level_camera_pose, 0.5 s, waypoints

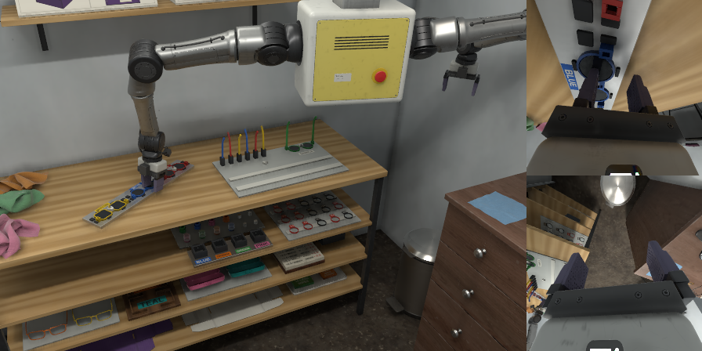R 745 654 1749, 0 100 0, 89 0 -45, 94. L -396 928 1493, -8 99 -10, 84 2 -54, 47. Base. Camera 959, 0 51 86, 100 0 0
R686663687500600500589500455094 L401732623492599490584502446047 B500500500

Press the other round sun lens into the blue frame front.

L401731623492599488584500446042
